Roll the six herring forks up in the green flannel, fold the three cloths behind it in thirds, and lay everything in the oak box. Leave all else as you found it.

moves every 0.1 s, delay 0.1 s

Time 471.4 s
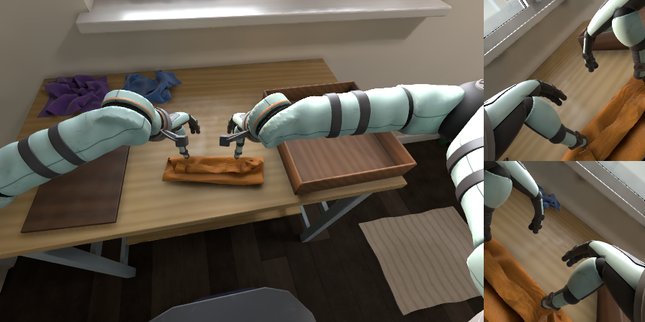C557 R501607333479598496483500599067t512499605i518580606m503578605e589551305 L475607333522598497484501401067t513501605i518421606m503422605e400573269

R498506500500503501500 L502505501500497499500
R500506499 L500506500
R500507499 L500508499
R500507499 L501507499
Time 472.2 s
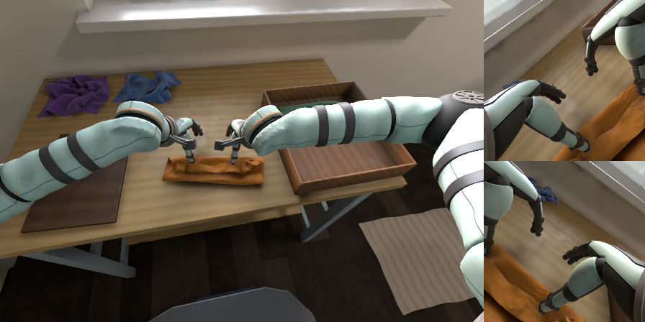C557 R500613334476597497489500599076t512495605i518583606m503584605e587556305 L476613334524597498490500401076t513505604i518417606m503417605e403577268

R500499499
hold
hold
R501498499 L499498499
R503498500500501499500 L497498500500499501500
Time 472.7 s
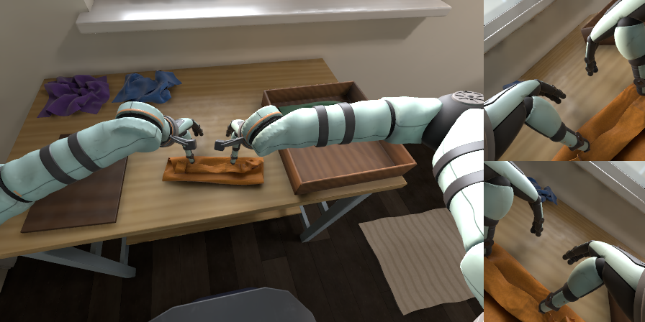C557 R500614334476597497489500599076t512495605i518583606m503584605e587556305 L476613334524597498490500401076t513505604i518417606m503417605e403577268

R505497502500501498500 L495497502500499502500
R508497504501501496500 L492496504501498503500
R509497505501502496500 L490497505501498504500
R507498504500502497500 L492497504500499504500
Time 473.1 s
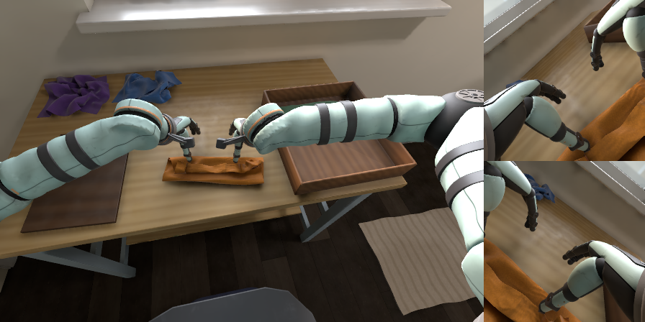C557 R503613335479598498490500600076t512495605i518583606m503584605e587555305 L474613335521598498492500400076t513505604i518417606m503417605e402576268

R505499502500501498500 L496498502500499503500
R503501500 L498501500
R501503499500500499500 L500503499
R500504499 L500504499
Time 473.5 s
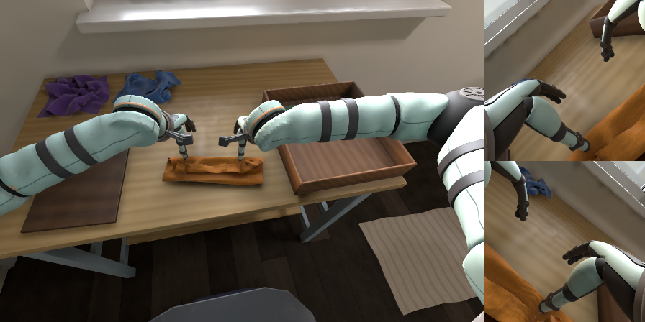C557 R505613337482598499492500600076t512495605i518583606m503584605e588555305 L471613337517599499493500400076t513505604i518417606m503417605e402575269

R500504499 L500505499
R500503498 L500504498
R500502497 L500501497
R500500494 L500500495
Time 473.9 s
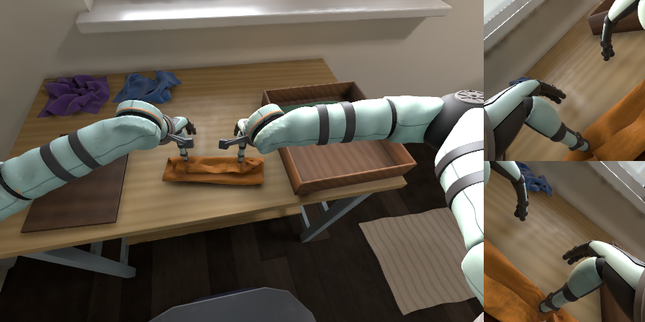C557 R505616337483599498492500600076t512495605i518583606m503584605e587556305 L472616337517599499493500400076t513505604i518417606m503417605e403576268

R500499492 L500499492
R500499491e499499501 L500499490
R500499490e499498501 L500499490
R500498490 L500498490
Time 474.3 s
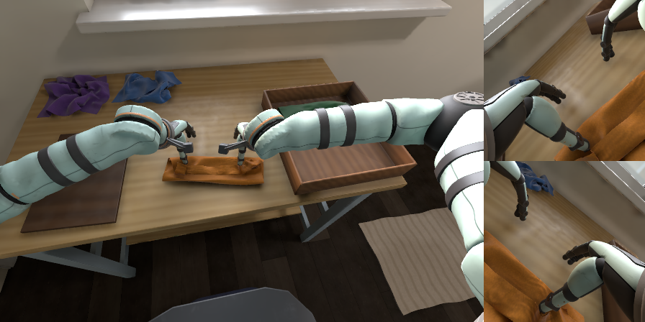C557 R505616334483599499492500600076t512495605i518583606m503584605e587556305 L471616334517599499493500400076t513505605i518417606m503417605e401577267

R500497489 L500497489
R500497489 L501497489
R500496489 L501496489
R500496489 L500496489
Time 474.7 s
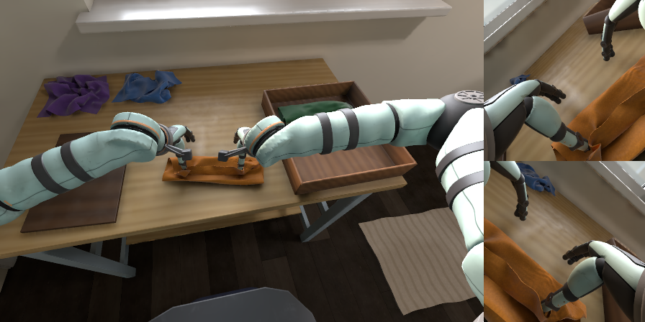C557 R505616330483599499492500600076t512495605i518583606m503584605e588556305 L472616330517599499494500400076t513505605i518417606m503417605e400577266

R500496489 L500497489
R500497488 L500497488
R500497488 L500496488
R500497488 L500496488
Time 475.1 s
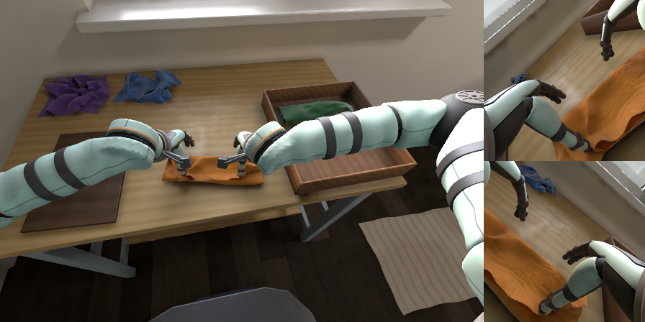C557 R505615325483599499492500600076t512495605i518583606m503584605e588556305 L472615325517599499493500400076t513505605i518417606m503417605e398578264

R500497488 L501497488
R500497489 L501497490
R500495492 L500496492
R500492494 L500492494
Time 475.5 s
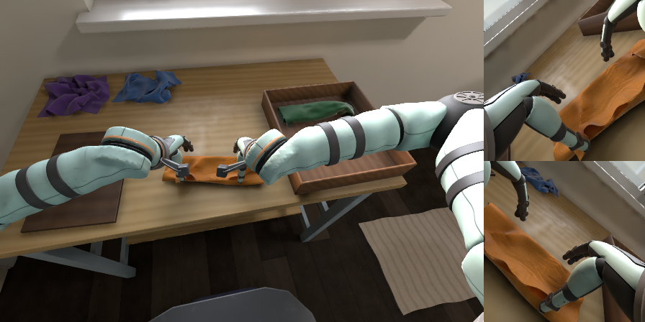C557 R505614321483598499492500600076t512495605i518583606m503584605e588556305 L472614320517599499493500400076t513505605i518417606m503417605e396578263

R500490496 L500489496
R500489498 L500489498
R500491498 L500491499
R500494499 L501494499
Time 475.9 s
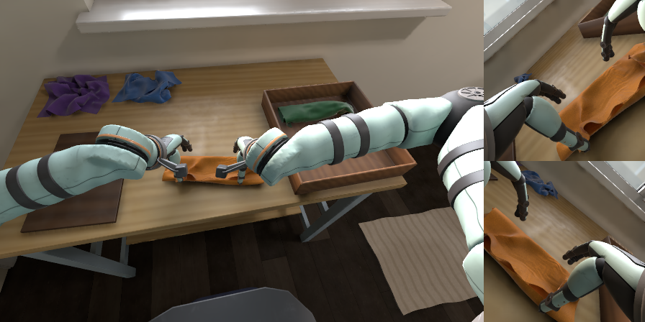C557 R505611319483599498492500600076t512495605i518583606m503584605e588554305 L472610319517599499493500400076t513505605i518417606m503417605e396576263

hold
hold
hold
R501498505 L503499501
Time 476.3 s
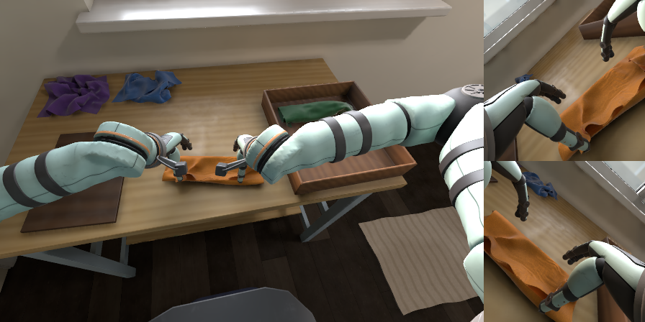C557 R505610319483599498492500600076t512495605i518583606m503584605e588554305 L472609319517599499493500400076t513505605i518417606m503417605e396575263

R501499512 L507499504
R502499520 L511499507
R502499524 L513499509
R502500523 L513500509
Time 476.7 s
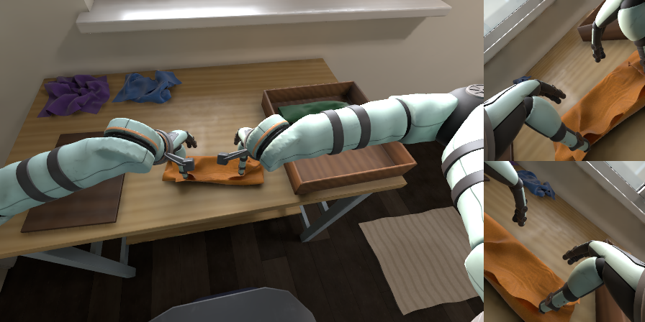C557 R506610326483599498492500600076t512495605i518583606m503584605e589553305 L475610322517599499493500400076t513505605i518417606m503417605e398576266

R501500519e499498500 L511501507
R501500514 L507500504
R501500510 L504500502
R501503507 L502503501
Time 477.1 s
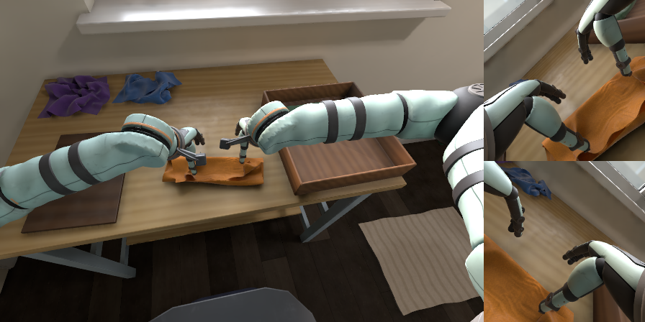C557 R506611334483599498492500600076t512495605i518583606m503584605e589553305 L479611325517599499493500400076t513505605i518417606m503417605e403577269

R501505504 L500505500
R500506503 L500506499
R500507502 L500506499
R501506501 L500505499
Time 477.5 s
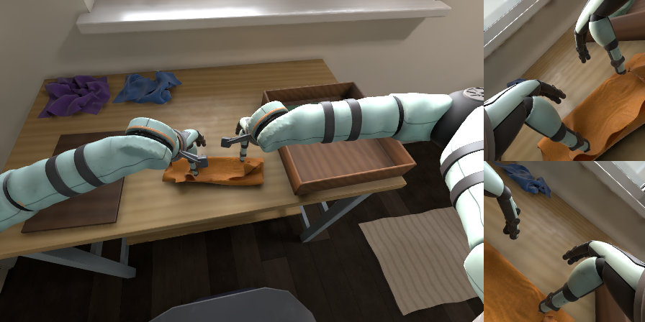C557 R506614337483599498492500600076t512495605i518583606m503584605e589554305 L480614325517599499493500400076t513505605i518417606m503417605e404578268

R502504501 L500504499
R502502500 L499502499
R503500498 L497499499
R504499495 L494498499
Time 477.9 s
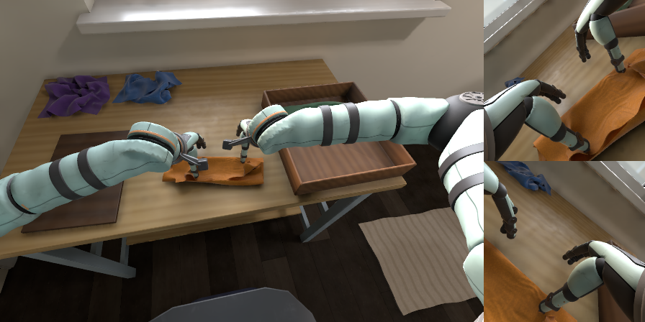C557 R507616337483599498492500600076t512495605i518583606m503584605e589556304 L479616325517599499493500400076t513505605i518417606m503417605e404580268

R505499494 L492499499
R505499493 L491499498
R506499493 L490498498
R506498493 L491498499
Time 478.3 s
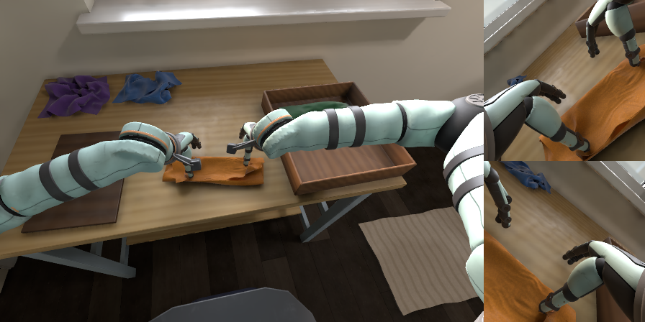C557 R509616335483599498492500600076t512495605i518583606m503584605e591556303 L476616325517599499493500400076t513505605i518417606m503417605e401579266

R506498494 L491499499
R506498494 L491499499
R506498493 L491499499
R506498493 L490499499
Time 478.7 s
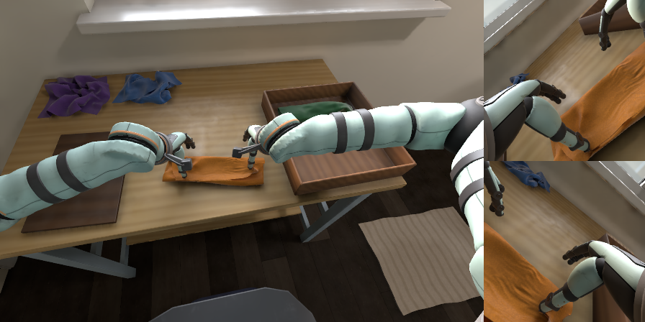C557 R512616332483599499492500600076t512495605i518583606m503584605e594556302 L472616325517599499493500400076t513505605i518417606m503417605e398578264

R507497493 L490499499
R508497493 L489499498
R509498492 L488498498
R509498491 L489498499
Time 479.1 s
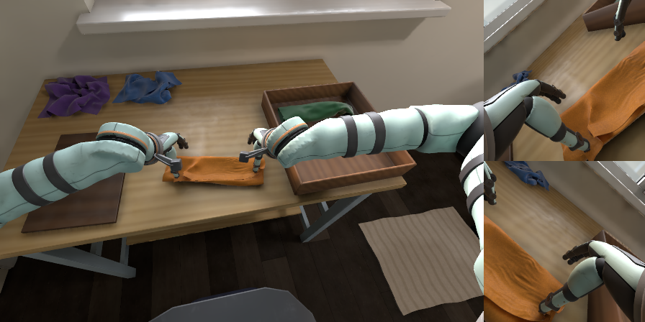C557 R515616330483599499492500600076t512495605i518583606m503584605e597555300 L467616325517599499493500400076t513505605i518417606m503417605e395578261

R509497491 L489498499
R506496494 L491498500
R504495497 L494497500
R502493499 L496494501
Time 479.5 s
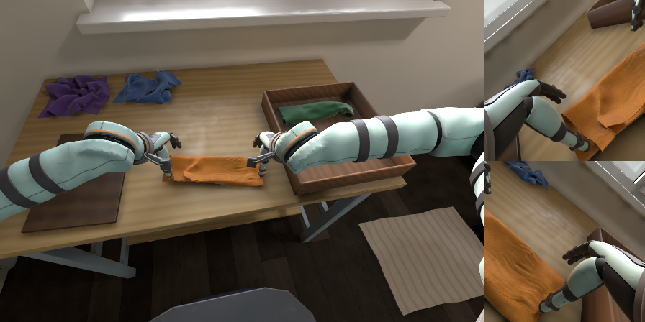C557 R519615327483599499492500600076t512495605i518583606m503584605e601554299 L463616325517599499493500400076t513505605i518417606m503417605e392576259

R500490499 L498490501
R500490500 L499490501
R500492500e498493502 L499491500
R500495500 L500494500
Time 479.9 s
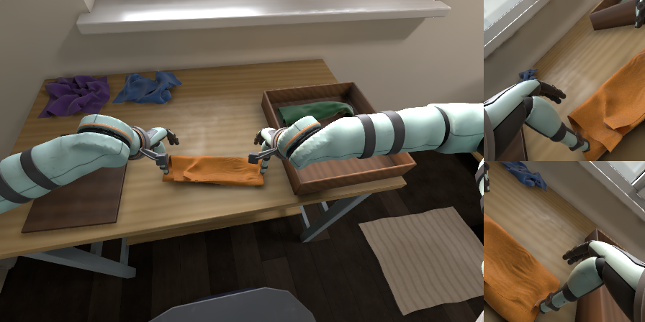C557 R519612327483599499492500600076t512495605i518583606m503584605e601552298 L462613326517599499493500400076t513505605i518417606m503417605e391574259

R500497499
L500498499
hold
Rt500502500i500499500m500499500 Lt500499500i500501500m500501500
R499499499t500504501i499498500 Lt500496501i500502501
R498499499t500501500i500499500m500498500 L501498500t500498500i500501500m500502500
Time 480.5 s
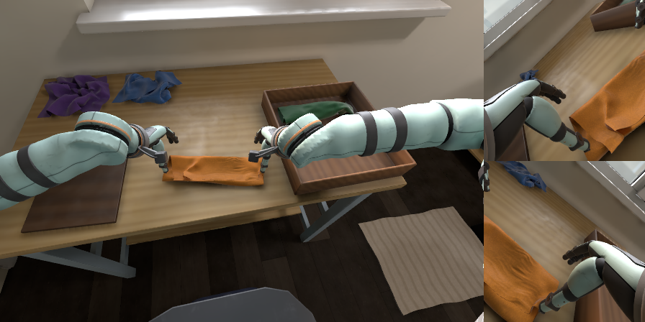C557 R519611327483599498492500600075t512495605i518583606m503584605e601550299 L462612326517599499493500400076t513505605i518417606m503417605e391574260

R497498499500500499500m500499500 L502498500499500501500m500501500
R496498499499500499500t500504501i500498501m500498500 L503498500t500495501i500503500m500501500
R496498499499500499500t500503500i500496500m500496500 L504497500499500501500t500497500i500502500m500504500
R496499499499500498500i500497500m500495500 L504497500499500501500t500497500i500503500m500505500
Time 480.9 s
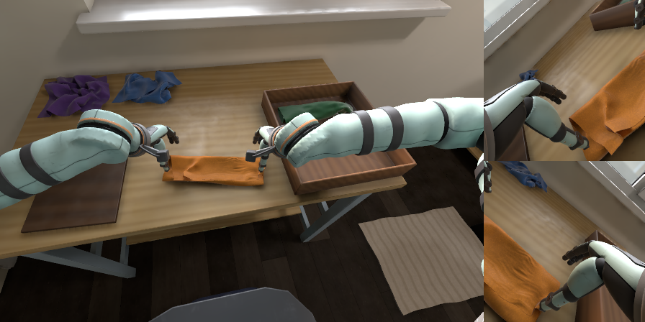C557 R518611327484599498492501600072t512497605i518582606m503582605e600550299 L462611326516599498494499400071t513502605i518419606m503418605e392573261

R496499499t500506499m500495500 L504498500499500502500t500499499m500505500
R496498499499500499500t500503499i500497499m500495500 L503499500t500496499i500505499m500505500
R495498499499500499500t500507499i500498499m500495500 L503498500499500501500t500497500i500503500m500505500
R495498499499500499500t500503500i500495500m500495500 L504498500499500501500t500496500i500505500m500505500
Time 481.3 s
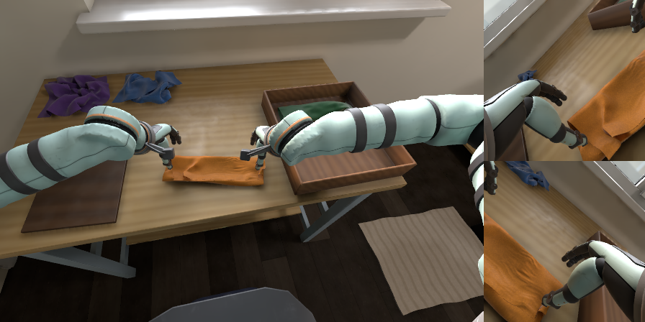C557 R516611327486599496492503600061t513503605i518578606m503576605e597550301 L464611326514599496494497400063t513498605i518422606m503424605e394573263

R496499499498500498500t500504500i500495500m500495500 L504498500499500502500t500495500i500504500m500505500
R496499499t500505500i500494500m500495500 L504498500499500502500t500493500i500506500m500505500
R495499500499500499500t500504500m500495500 L504499499498500501500t500496500i500503500m500505500
R494499499499501499500t500504500i500495500m500495500 L505499499498500501500t500496500i500504500m500505500
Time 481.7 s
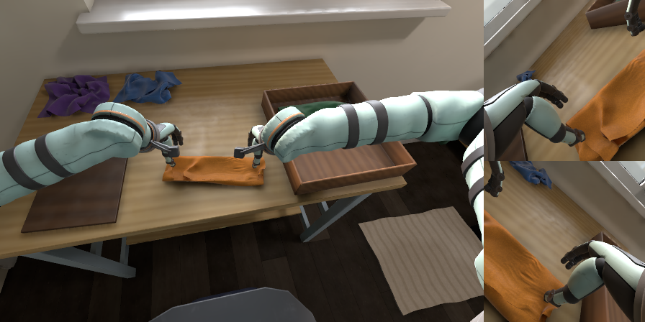C557 R514611327488599494492505600051t513507605i518572605m503570605e594550302 L465611327512599495494495400051t513493605i518428606m503430605e396572265

R494500499498501498500t500504500i500495500m500495500 L505500500t500496500i500504500m500505500
R495502499t500504500i500495500m500495500 L505502500499499501500t500494500i500507500m500505500
R495503500498500499500t500504500i500495500m500495500 L505503499498499502500t500496500i500505500m500505500
R495503499498501499500t500504500i500495500m500495500 L505502499498500502500t500496500i500505500m500505500
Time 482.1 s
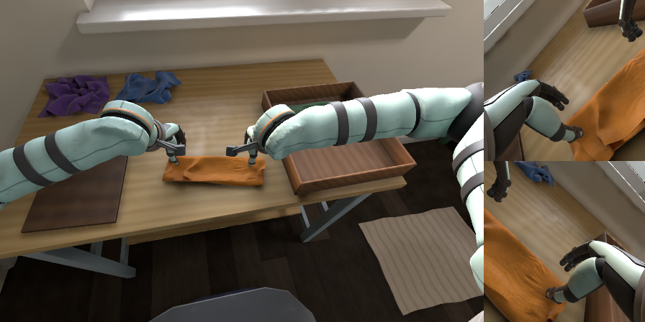C557 R512612327490599492493508599040t513512605i518566605m503565605e591551304 L467612327510599492494493400041t513488605i518433606m503436605e398572267

R495502499499501499500t500504500i500495500m500496500 L504501499498500501500t500496500i500506500m500504500
R496501499499500499500t500504500i500495500m500497500 L503501499t500496500
Rt500504500i500497500 Lt500496500
Rm500498500 Lt500497499i500503499m500502499
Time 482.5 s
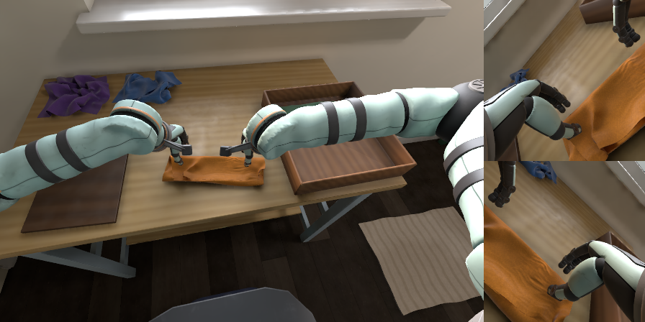C557 R510614327492599489494510599030t513516605i518560605m504559605e588551305 L469613327508599489495490401030t513483605i518440606m504441605e400572269

Rt501507499i500496499m500497499 Lt500493499i500505499m500503499
Rt500501500i500499500m500499500 Lt500499500i500500499m500501500
Ri500501500m500501500 Li500498500m500499500
hold
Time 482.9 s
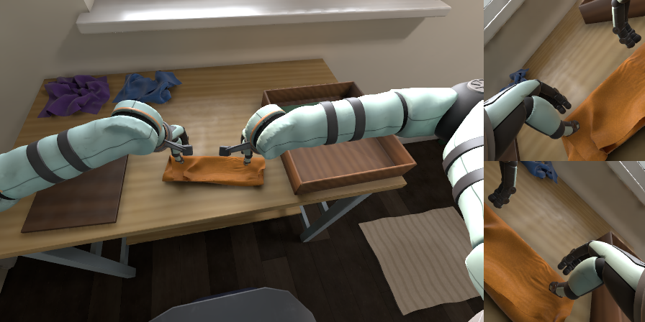C557 R509614327492599489494511599022t513522604i518557605m504557605e588551305 L469613327509599489495490401022t513478604i518444605m504443605e400572269

Rt500499500i500501500 Lm500499500
R500500500501500500500 L500500499
R500502500 L500502500501499501500
R500504499502500500500 L500504500502499500500
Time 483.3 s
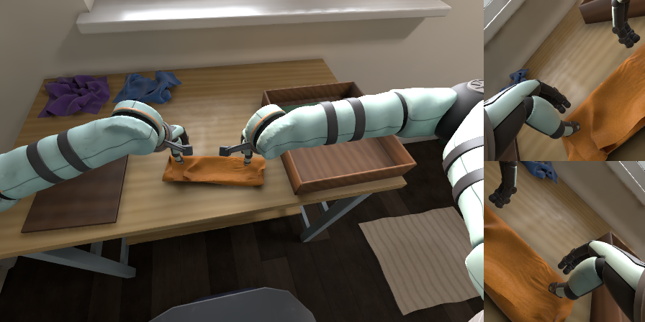C557 R509614327492599489494510599026t513520604i518559605m504559605e588552305 L469614327509599489495490401026t513480604i518441605m503441605e400573269

R500506499 L500505500502500500500
R500505499502500500500 L500504499502501500500
R500503500 L500503499
L500501499501500500500
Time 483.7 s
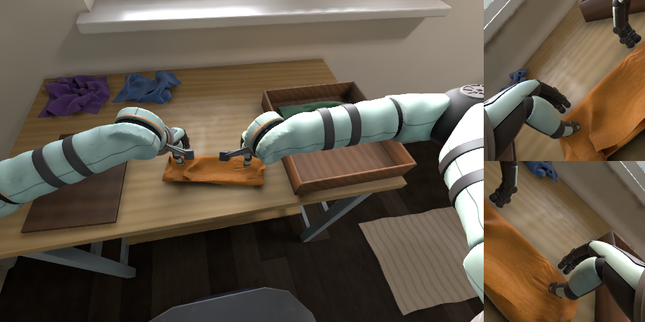C557 R509617327492599492494508600026t513520604i518559605m504559605e588554305 L469616327508599492495492400026t513480604i518441605m503441605e400575268

hold
hold
hold
R501500499 L501500499
R501501499 L501502500
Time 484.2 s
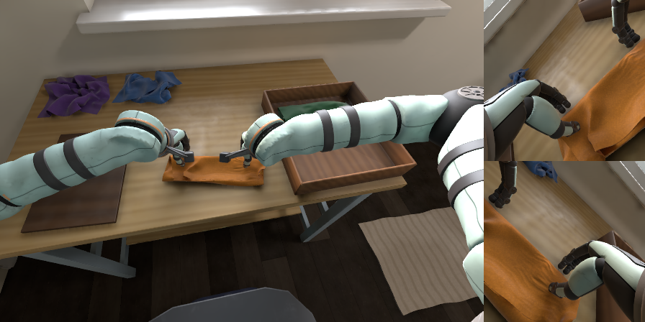C557 R509617328492599492494507600026t513520604i518559605m504559605e587554305 L469617327508599493495493400026t513480604i518441605m503441605e400575268

R501502499 L501502500
R500502499 L500501499
R500501499 L500501499
R500502498 L500502499
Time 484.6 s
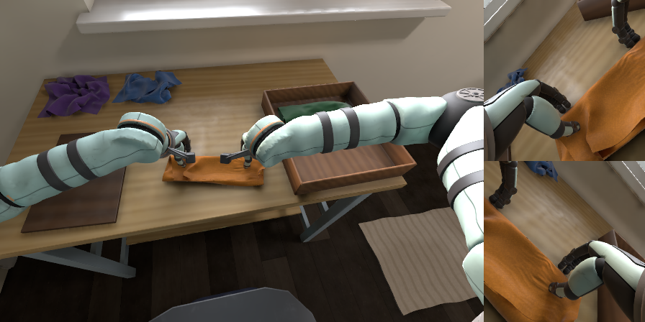C557 R510618328492599492494507600026t513520604i518559605m504558605e588555305 L470618328508599493495493400026t513480604i518441605m504441605e401576268

R500503498 Lm500500501
R500499499 L500499499
hold
L500499499m500499501
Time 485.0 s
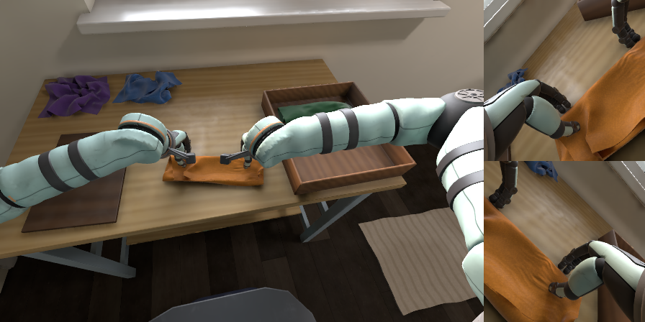C557 R510618328492599493494507600026t513520604i518559605m504558605e588555305 L470618328508599493495494400026t513480605i518441605m504442605e401576268

Rm500501501
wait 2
R500499498
R500500498
Rm500501501 L500500499
R500501498
Lm500498501
hold
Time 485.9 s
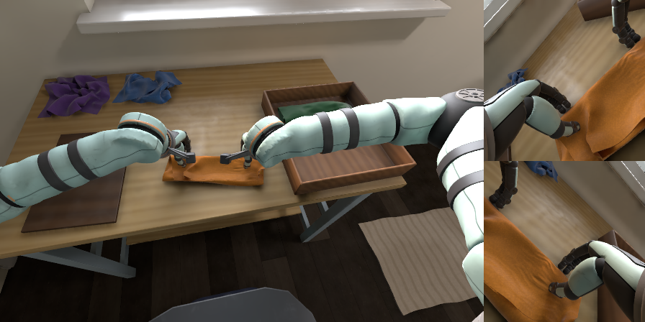C557 R510618328492599493494507600026t513520604i518559605m504559605e588555305 L470618328508599493495493400026t513480605i518441605m503442605e401576268

hold
Rm499501501
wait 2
Rt500501500m500500501 L500501498t500499500m500499500
Rt500505499i500497500m500498500 L500500498t500495499i500502500m500501500
R500501497t500509498i500495499m501497499 L500500498t500491498i500505499m500503499
Rt501512498i500493499m500496499 L500500497t501488497i500507499m500505499
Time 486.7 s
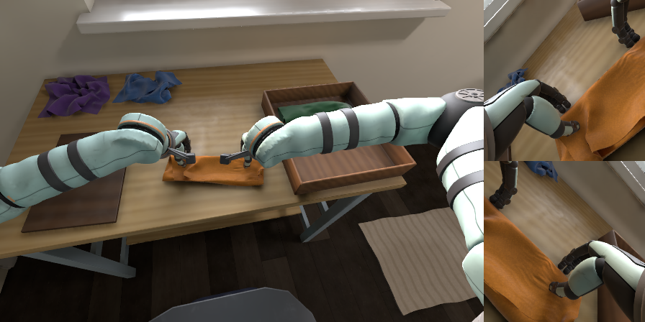C557 R510618328492599493494507600023t513522604i518557605m503558605e588555305 L470618328508599493495494400024t513478604i518442605m504441605e401576268

R500501497t501508499i500495499 Lt501493498i500504499
R500500497t501507498i500496499m500497500 L499499497t501493498i500504499m500503500
R500500497t500505499i500496499m500496500 Li500503499m500502500
R500500497 L500500498m500502500
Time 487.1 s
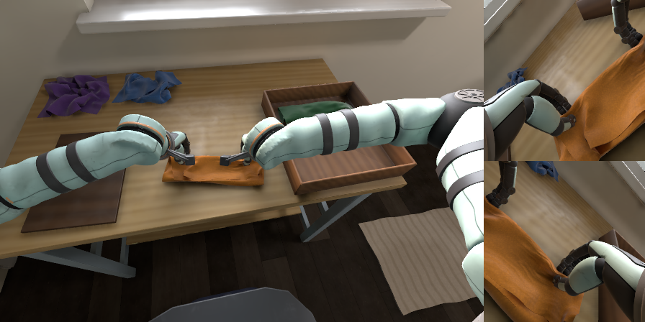C557 R510619327492599493494507600008t514532602i518551604m503554604e588555305 L469619327508599493495493400009t514468602i518448604m504446604e401576267

R500500497i500497499m500497500 L501500497t500497500i500502500m500502500
R500501497t500503499i500497499m500498500 L501501497i500502500
Ri500496499m500498500 L500501498m500502500
Lt500498500i500503500
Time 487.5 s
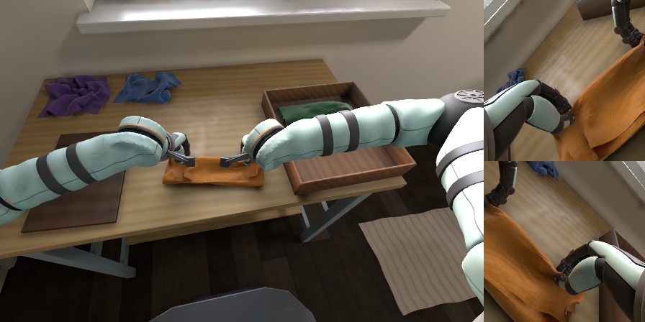C557 R510619326492599493494507600003t514534602i518550604m503551603e588556305 L469619326508599493495493400003t514465601i518450603m504448603e400577267

Lt500498500m500502501
Rt500503499i499496499 Lt500497499
R500500498m500499500 Li500503499m500502500
Lt500497499m500502500
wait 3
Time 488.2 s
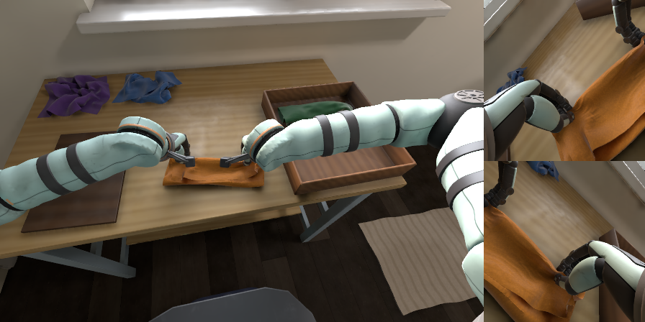C557 R510619326492599492494507600002t514535602i517550604m503550603e588556305 L469619326508599493495493400000t514463601i517452604m504452603e400577267

Rm500499500 Lt500497499i499503499
hold
R500499499 L500499499
R500498499i500495499 L500497499
R500496499 L500495498
R500493498m500499500 L500493498i500504499m500501500
R500492498t500503499 L501492498
R500491498m500498500 L501491498
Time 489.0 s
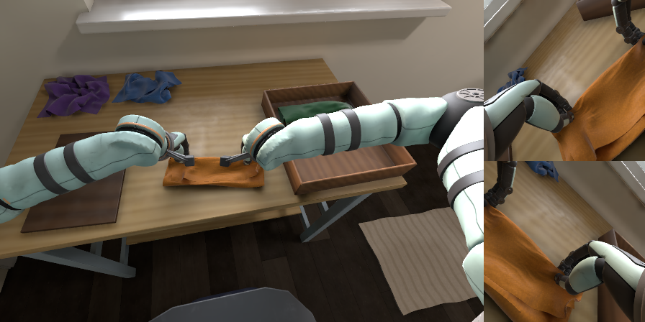C557 R510617326492599492494507600000t514535601i517548604m503549603e588555305 L469618326508599493495493400000t514463602i517452604m504452603e400576267

R501491498 L500490498t500496499
R501490497501500500500t500504499 L500490497501500500500
R500489496502500500500i500496499 L500489496502500500500
R500487494503500500500 L500487495503500500500i500504499m500501500
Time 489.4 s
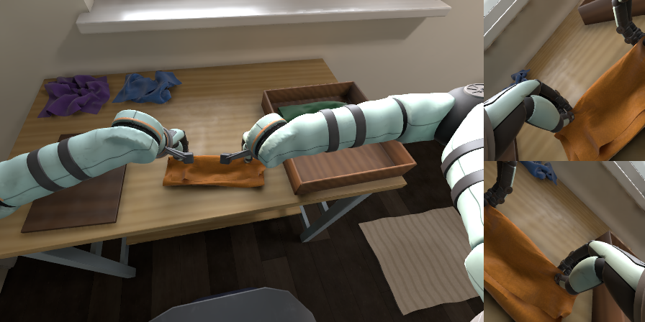C557 R510614325492599493494507600000t514535601i517548604m503548604e588553305 L470614325508599493495494400000t514463602i517452604m504453603e399574267

R500486493504500500500 L500486493504500500500
R500485492505500500500m500498500 L501485491505500500500
R500484491506500501500t500505499 L501484491506500500500t500495498i500505498
R500485491506500501500 L500485492506500499500
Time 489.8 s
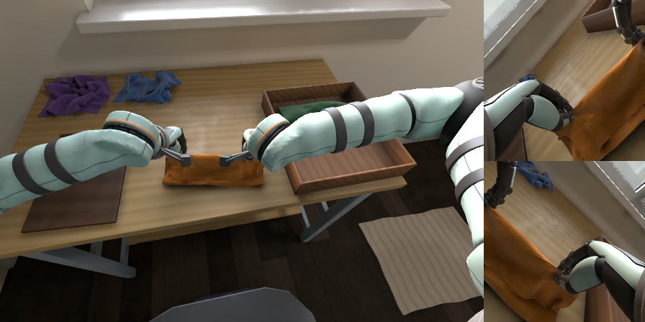C557 R510609323492600499494501600000t513535602i518548604m503548604e588550305 L470609323508600499495500400000t514464602i517452604m504454603e398572267

R500488493505500500500i500495498 L500488493504500499500
R500492495503500500500m500498499 L500492495503500500500
Rt500506498
hold
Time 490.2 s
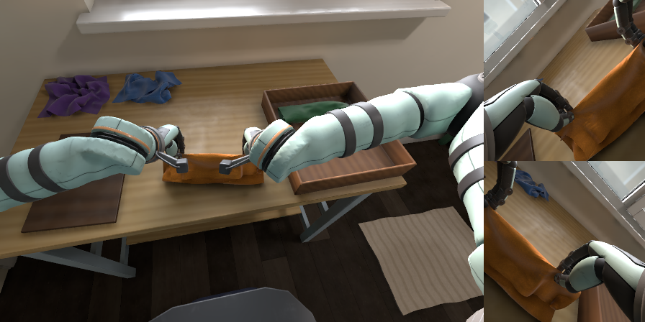C557 R510604320491599506494493600000t513536602i518548604m503548604e588548306 L470604321509599507495507400000t513463602i518452604m504454603e396572266

hold
hold
R500495499 L501495498500499500500
R500491499501499500500i499494498 L501491497500498500500
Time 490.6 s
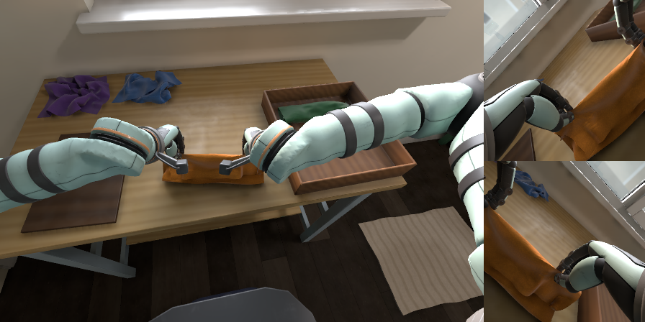C557 R510604320491599506494493600000t513536602i518548604m503548604e588548305 L470604320509599507495507400000t513463602i518452604m504454603e396572265

R500487500501497500500 L500487496501497500500
R500484500501496500500t501506498 L500484495501497500500
R500482500501496500500m500497499 L501482495501497500500
R500481501501496500500 L501481496501496500500
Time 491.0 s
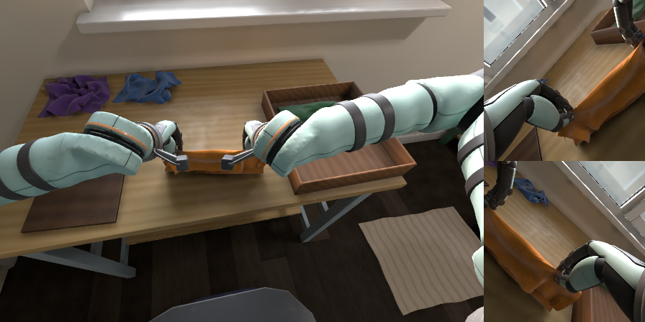C557 R510598321490599507490492599000t513536603i518547604m503548604e590545305 L470598319509599508499508400000t513463602i518452604m504454603e396569267

R500480502500496500500 L501480498500496500500
R500480503500496500500 L500480499500496500500
R499479504501496500500 L500479499501495500500
R499479505501496500500 L500478498501495500500
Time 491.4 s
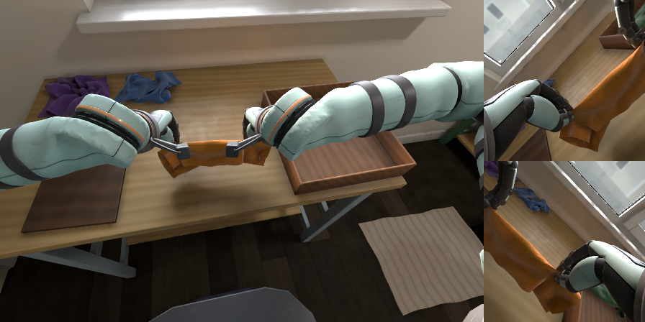C557 R510590322490599507483491598000t513536603i518547604m503547604e592540304 L470590319508599510506509401000t513463602i518452604m504454603e397564270

R499478506501496500500 L500478498501496501500
R499478506501496501500 L500479498501496501500
R499482506501496501500 L500482499500496500500
R499487504501497500500 L500486499
